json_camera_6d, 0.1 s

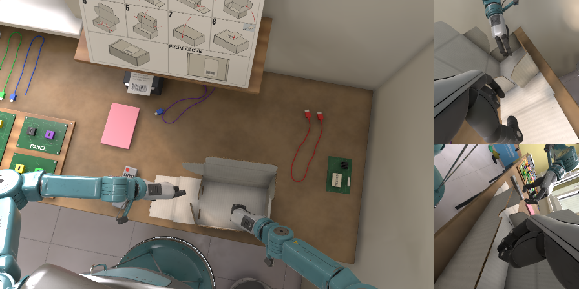R 85 214 1222, 10 -13 99, -94 -33 5, 0, tips 15 45 122, 22 54 126, 4 50 126. L -154 161 1224, 10 20 97, -99 14 8, 27, tips 16 -18 106, 16 -76 107, 6 -44 74. Base. Camera 1286, 0 -22 -98
{"right": {"position": [0.085, 0.214, 1.222], "rotation": [-0.317, 0.935, 0.159, -0.943, -0.329, 0.054], "gripper": 0.000, "thumb": [0.015, 0.045, 0.122], "index": [0.022, 0.054, 0.126], "middle": [0.004, 0.050, 0.126]}, "left": {"position": [-0.154, 0.161, 1.224], "rotation": [0.117, 0.969, -0.216, -0.988, 0.137, 0.077], "gripper": 0.027, "thumb": [0.016, -0.018, 0.106], "index": [0.016, -0.076, 0.107], "middle": [0.006, -0.044, 0.074]}, "base": [0.000, 0.000, 0.000]}

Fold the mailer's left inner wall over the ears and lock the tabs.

{"right": {"position": [0.084, 0.213, 1.241], "rotation": [-0.308, 0.936, 0.167, -0.944, -0.323, 0.069], "gripper": 0.000, "thumb": [0.014, 0.046, 0.122], "index": [0.022, 0.052, 0.125], "middle": [0.004, 0.050, 0.125]}, "left": {"position": [-0.183, 0.162, 1.252], "rotation": [0.117, 0.969, -0.217, -0.988, 0.136, 0.073], "gripper": 0.027, "thumb": [0.016, -0.018, 0.107], "index": [0.016, -0.076, 0.107], "middle": [0.006, -0.044, 0.074]}, "base": [0.000, 0.000, 0.000]}
